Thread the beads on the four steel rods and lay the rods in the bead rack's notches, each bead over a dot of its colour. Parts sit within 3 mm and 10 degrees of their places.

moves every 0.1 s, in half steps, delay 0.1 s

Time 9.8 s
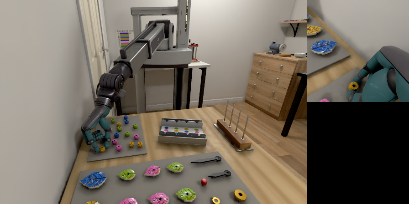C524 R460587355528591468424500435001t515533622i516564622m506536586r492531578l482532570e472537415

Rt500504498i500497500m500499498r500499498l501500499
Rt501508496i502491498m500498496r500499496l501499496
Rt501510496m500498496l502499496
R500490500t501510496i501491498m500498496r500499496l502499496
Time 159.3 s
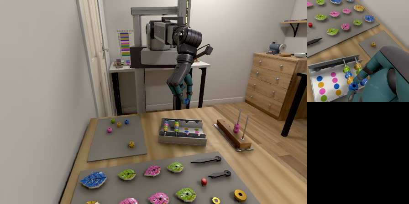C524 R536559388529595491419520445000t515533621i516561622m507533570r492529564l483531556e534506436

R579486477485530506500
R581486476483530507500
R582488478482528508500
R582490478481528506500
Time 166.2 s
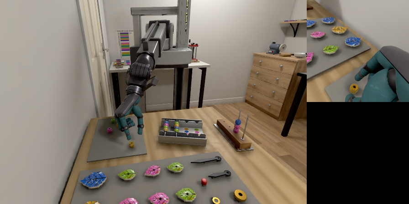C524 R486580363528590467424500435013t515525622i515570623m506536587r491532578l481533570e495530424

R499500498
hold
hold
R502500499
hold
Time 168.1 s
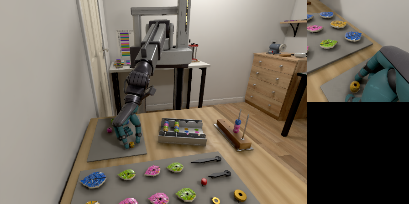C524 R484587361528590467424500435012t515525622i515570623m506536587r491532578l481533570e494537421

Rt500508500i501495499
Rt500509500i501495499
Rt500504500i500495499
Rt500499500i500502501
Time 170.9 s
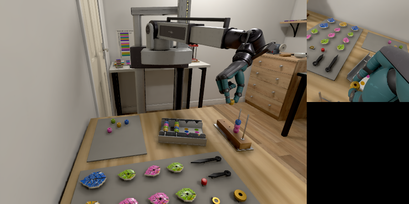C524 R572554375507590458401501486000t515537621i516564623m507533570r492528565l484531557e582508425

R528500503500504500500t501504499i500495499r500501498l500500501
R513500501t501503499i500496499m500500503r500501500l500500503
Rm500500504r499501501l500500504
Rm500500504r499501502l500500504
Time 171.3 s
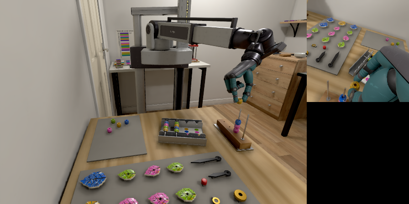C524 R578553375505590457401500488000t515536622i516564622m507533572r492529565l483531558e589508425

Rm500500503
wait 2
R497500499
R496500500
Rm500501501r500499500l501500502
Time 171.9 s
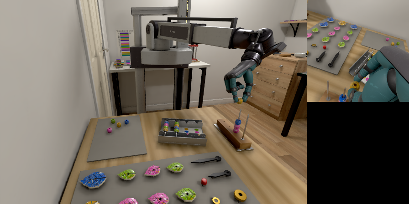C524 R578553375506590457401500488000t515536622i516564622m507533575r492530568l483531560e589508425

hold
hold
R500504485
R502508473
R500512476
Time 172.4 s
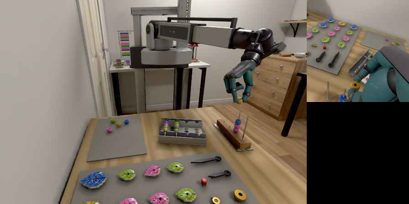C524 R578554373505590457401500488000t515536622i516564622m507534576r492529569l483531561e589509422

R498516486
R498522494
R497526499
R498534501
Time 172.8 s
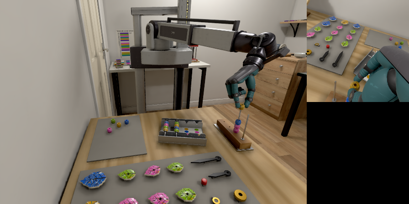C524 R578557371506590457401501488000t515536622i516564622m507534576r492529569l483531561e590512420

R497540499
R499538498
R497528499
R498514501t500505498r500501499
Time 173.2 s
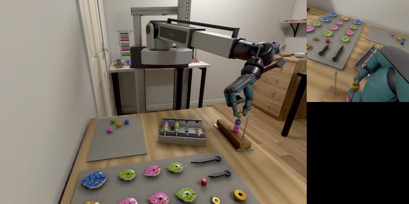C524 R578566371505590457401500488000t515536622i516564622m507534576r492529569l483531561e590519420

hold
hold
hold
Rt500503499i500498500m500500501
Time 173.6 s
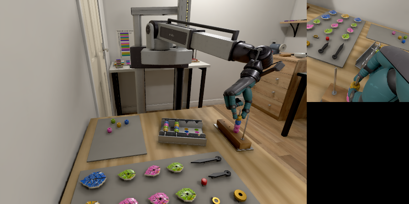C524 R578567371506590457401500488000t515536621i515565622m507534576r492530569l483531561e590520420

Rt500493502i500509501m499503508
Rt500476504i503523500m498518532r500500502l500500502
Rt500462502i506531498m497546544r500501503l500501504
Rt500463499i507528496m500563534r499502505l500501505
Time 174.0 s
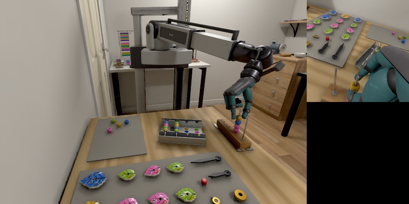C524 R578567371506590457401500488013t515528623i516575623m506538590r492530570l483531562e590520420

Rt500475497i506516496m501545514r499502504
Rt500488498i503508498m502523502r499501503
Rt500496499m501512499r500500502l500501502
Rl500501502
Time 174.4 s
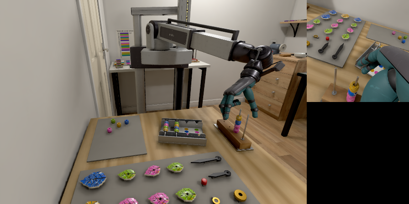C524 R578567371506590457401500488093t515490622i524603619m506598624r491532576l482532566e590520420

R497488499t500503499i500497501m500496499r500499502l500501504
R497468499t500507500i500494502m500489500
R497454499501498502500t500510500i500491503m500489500r500500501
R497452497502494506500t500510500i500490503m500490500
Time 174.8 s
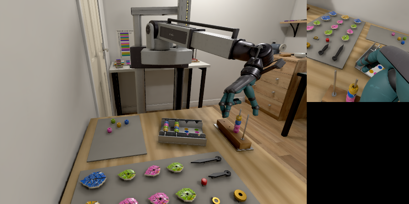C524 R578564371506590457401501488090t515494622i524601620m506597623r491531578l482532570e590518420

R497462497504490509500t500511500i500490502m500490500
R499478498505486511500t500511500i500490501m500489500
R499490498508482514500t500510500i500489501m500489500
R499494498511478519500t500508500i500489500m500489500
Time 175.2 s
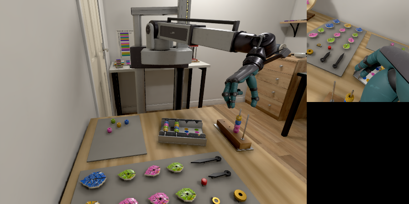C524 R578556371503592460402495481064t515507622i524588623m506584623r491532579l482532570e590511421

R500496496511476521500t500506500i500489500m500490500
R501498497512476523500t500506500i500492500m500495500
R501498497514474522500t500507500i500495500m500496500
R501498497515474524500t500508500i500495500
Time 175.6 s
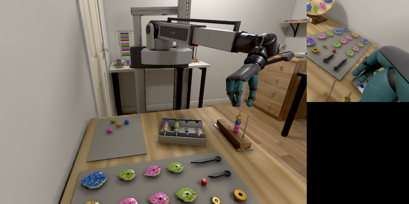C524 R578555371494595468409482463042t515516622i524574623m506571623r491532579l482532570e591512422

R501498497513476525500t500508500
R501500497513476525500t500501499i500495499m500497499r500499498
R501500497513476525500t500501500i500499500m501500500r500500499
R501500497515478524500t500501500i500499500m501500500
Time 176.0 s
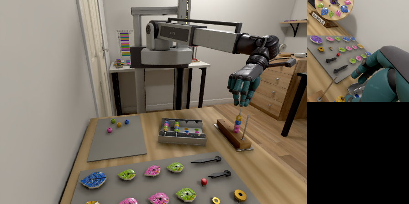C524 R578555371481595476422471444029t515524622i524569623m506569623r491532579l482532570e593514422

R503500497515478524500t500507499i500498500m500498500r500499498l500500499
R503500497513478525500t500502500i500501500m500501500r500500499l500500501
R502500499513478525500i500501500m500501500
R502500499516478526500
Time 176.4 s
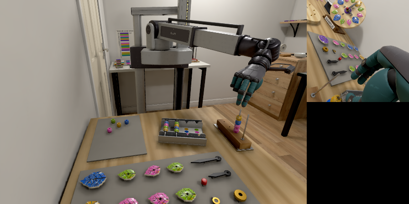C524 R578555371467593482439464429025t515528622i524567623m506568623r491531578l482532570e595516423

R501502497516480526500
R501502497514480527500
R502502499514480529500
R502502499516480528500
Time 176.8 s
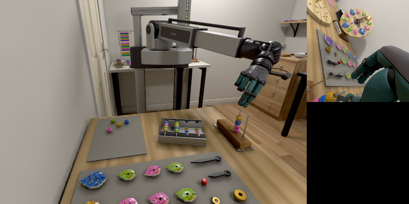C524 R579555371451586486459463417027t515526622i524569623m507569623r491532578l482532571e598518424

R501502497516482526500
R502502499514482529500
R502502499514482529500
R502502499516482528500
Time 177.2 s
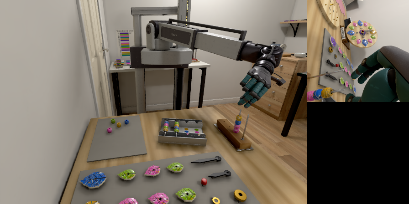C524 R579555371435575487480466408027t515526622i524569623m507569623r491532578l482532571e600521424

R502504499516484528500
R502502499514484529500
R500502500514484529500
R500504500517484530500
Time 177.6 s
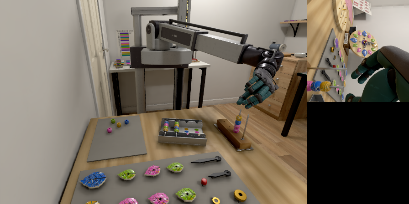C524 R579555371422560486499475403027t515526622i524569623m507569623r491532578l482532571e602525425

R500504500517486530500
R500504500514486529500
R500504500513488525500
R500502500511490521500
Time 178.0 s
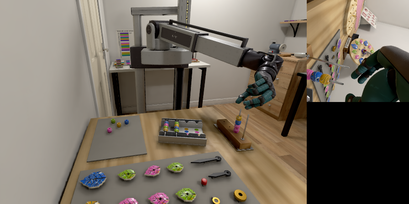C524 R579555371411543483514489402027t515526622i524569623m507569623r491532578l482532571e603529427

R500502500507492517500
R498502501505494511500
R497500499505498507500
hold
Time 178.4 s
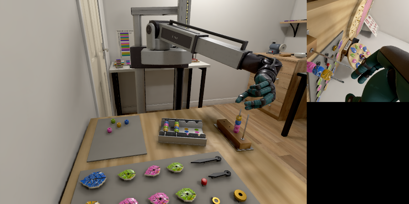C524 R579555371408532479521497402027t515526622i524569623m507569623r491532578l482532571e604531428

R499500498500500500500
hold
R497500499
R497510499
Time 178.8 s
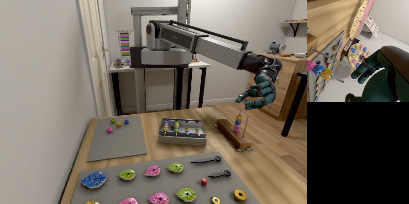C524 R579555371407531480521499402027t515526622i524569623m507569623r491532578l482532571e604531428

R497526499
R497542499
R497556499
R499562498
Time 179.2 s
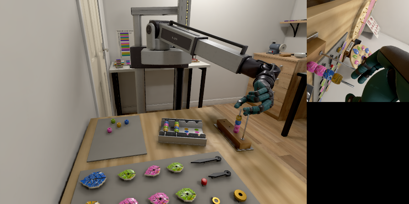C524 R579562371407531480521498402027t515526622i524569623m507569623r491532578l482532571e604536427

R499560498
R497552499
R497536499
R498522501
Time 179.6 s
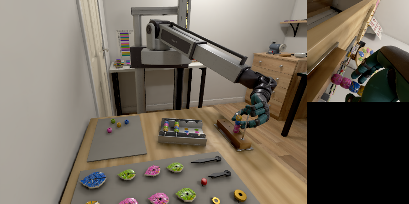C524 R579574371407531480521498402027t515526622i524569623m507569623r491532578l482532571e604547427

hold
hold
R499500498
hold
hold
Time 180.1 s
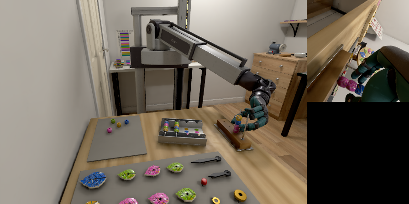C524 R579576371407531480521499402027t515526622i524569623m507569623r491532578l482532571e604550427

Rt500502500i500499500m500498500
Rt500505500i500495500m500495500
Rt500509500i500492500m500492500
Rt500505500i500495500m500495500
Rt500504500i500495499m500495500
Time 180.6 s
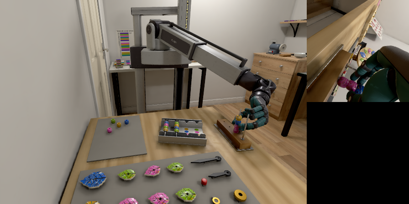C524 R579576371407531480521499402015t515532622i524563623m507563623r491532578l482532571e604550427

Rt500502499i500499500m500499500
Rt501507498i499498500m499497499r500499498l501500498
Rt501511496i499496499m499496498r500499496l502499496
Rr500499496
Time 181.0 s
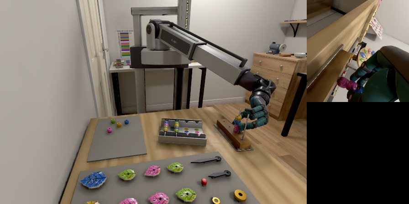C524 R579576371407531480521499402013t515534622i524562623m506561623r491531577l482532569e604550427

Rt501510497i499494499m500494498r500499496l502499496
R497498499r500499496l501499496
R497490499r500499496l501499496
R497482499m500495498r500499496l501499496
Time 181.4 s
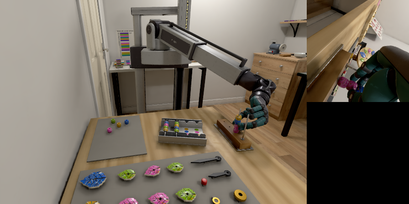C524 R579576371407531480521499402012t515534622i523561623m506560623r492530573l483530564e604550427

R499480498t501511496m500496498r500499496l501500497
R499482498r500499496l501500497
Rr500499496
hold
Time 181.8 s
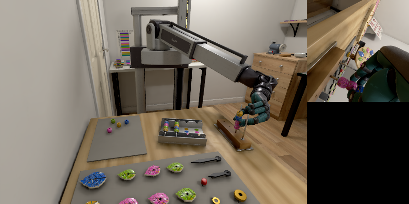C524 R579572371407531480521499402012t515534622i523561623m506560623r492529569l484530559e604546427

R497500499r500500496l500501499
hold
hold
R497480499499500498500
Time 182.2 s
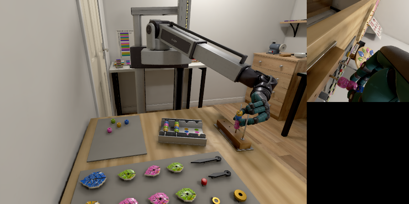C524 R579572371407531480521499402012t515534622i523561623m506560623r492529566l483531557e604546427

R496462500498502494500r500500497
R487462501494508485500
R481474502489514479500
R477484501487516475500
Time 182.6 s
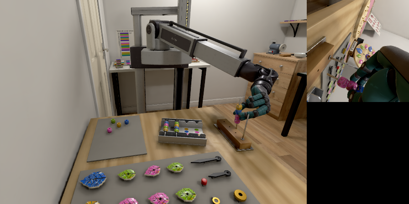C524 R578566371409538482517494402012t515534622i523561623m506560623r492529565l483531557e603540427

R476488500486516473500
R474492500486518473500
R474496500486520473500
R475496502486520473500
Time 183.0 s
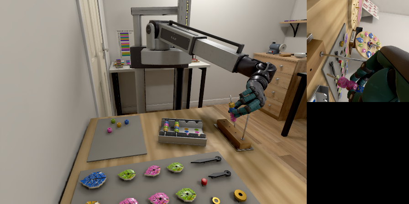C524 R573564372417554489501481402012t515534622i523561623m506560623r492528565l483531557e599534426

R475496502486518473500
R474496500484520474500
R474498500484520474500
R475500502485520476500
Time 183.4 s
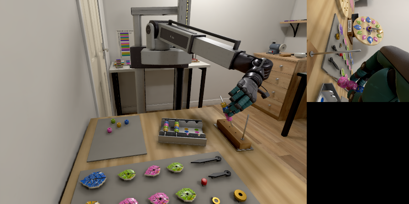C524 R567564372430571494479471406012t515534622i523561623m506560623r492528565l483531557e593530424

R473500503485522476500
R472500501485522476500
R473500503485522476500
R475500502486522478500
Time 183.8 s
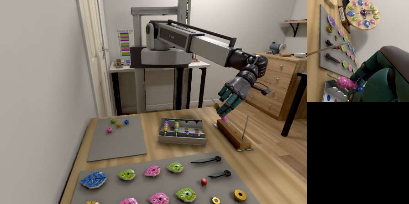C524 R563565373441581495461467414012t515534622i523561623m506560623r492528565l483531557e588528423

R473500503486524478500
R473500503486524478500
R473500503487524480500
R473502503485524480500
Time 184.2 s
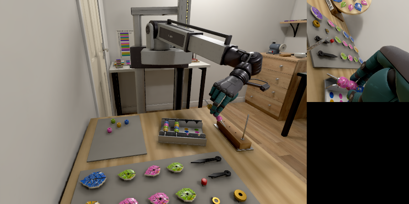C524 R558565374455589495441466426012t515534622i523561623m506560623r492528565l483531557e583525421

R471502504484524478500
R471502504485524480500
R473502503485526480500
R473502503485526480500
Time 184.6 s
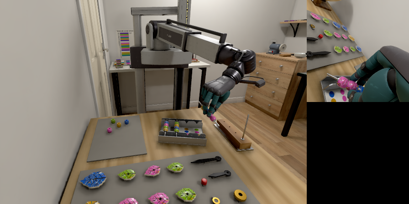C524 R552566375468594491424469443012t515534622i523561623m506560623r492529565l483531557e577523421

R474504505488526481500
R474504505488526481500
R471506504486528482500
R472506506486528482500
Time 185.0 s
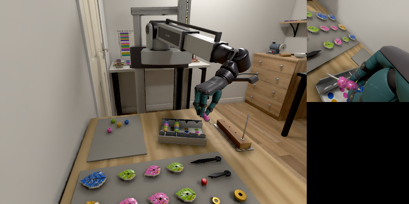C524 R547567376480597486410476463012t515534622i523561623m506560623r492528565l483531557e571522419

R474508505487528484500
R474508505487528486500
R474510505487526486500
R476510504488524488500
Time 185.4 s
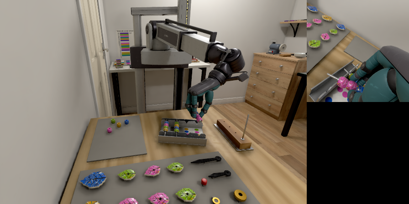C524 R542569377488597479402485485012t515534622i523561623m506560623r492528565l483531557e566522418

R478510505490522487500
R480510504491522489500
R482514503492520491500
R484518503492518491500
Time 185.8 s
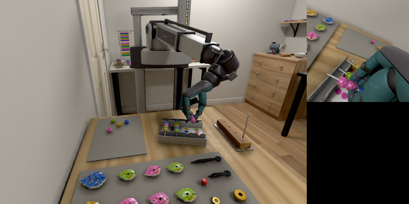C524 R538572378493596472400494503012t515534622i523561623m506560623r492528565l483531557e561522418

R484520503494518492500
R487520501496512495500
R492520501498506496500
R496512500499504498500
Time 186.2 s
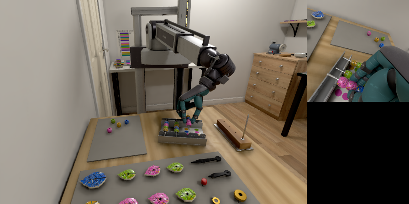C524 R535577378495595469401499514012t515534622i523561623m506560623r492528565l483531557e558526417

hold
hold
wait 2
R498510501497496499500
R496520502494494501500
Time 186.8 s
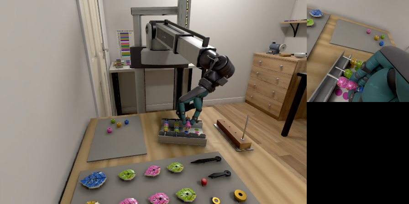C524 R535577378495595468401500515012t515534622i523561623m506560623r492528565l483531557e558526417

R496522502494494501500
R498522501
R498518501
R497514499
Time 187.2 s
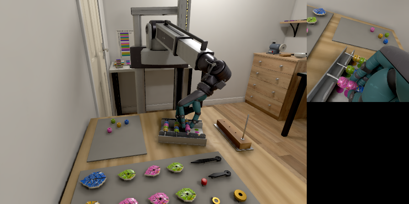C524 R535582378496594465401500511012t515534622i523561623m506560623r492528565l483531557e557531419

R497508499
hold
hold
hold
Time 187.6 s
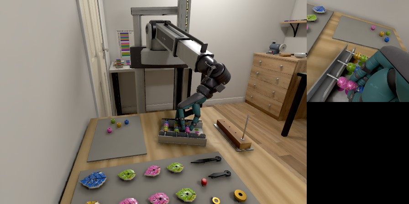C524 R535583378496593465401500511011t515534622i523561623m506560622r492528565l483531557e557532419

Rt502507497i500497499m500498499r500500499l501500500
Rt500502500i500499500m500499500l501500500
Rt500499500i500501500m500501500r499500500l500500501
Rr499500500l500500501
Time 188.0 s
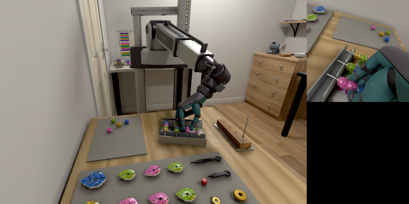C524 R535583378496594465401500511013t515533622i524561623m507561623r492529565l483531556e557532419

Ri500501500m500501500r500500499
Rt500499500i500501500m500501500r500500499
Rt500496500i500505500m500504500
Rt500495500m500505500r500500503l500500505
